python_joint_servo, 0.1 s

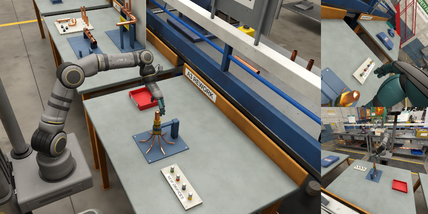R joints -40 31 -38 74 -18 84 98, 519 3 246, 0 0 -100, -1 -100 0, 81, tips 13 -10 103, 20 89 104, 5 90 105. Torso joints 520. Base. Camera 64 -849 1024, 38 68 -63, 89 -46 3
arm.servo_j([-0.690, 0.545, -0.671, 1.291, -0.314, 1.474, 1.705])
arm.gripper.move(0.081)
arm.move_thumb(0.013, -0.010, 0.103)
arm.move_index(0.020, 0.089, 0.104)
arm.move_middle(0.005, 0.090, 0.105)
torso.move(0.520)
base.move(0.000, 0.000, 0.000)

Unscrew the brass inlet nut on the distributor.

arm.servo_j([-0.690, 0.551, -0.668, 1.296, -0.311, 1.466, 1.709])
arm.move_thumb(0.013, -0.009, 0.104)
arm.move_index(0.020, 0.086, 0.105)
arm.move_middle(0.005, 0.088, 0.105)
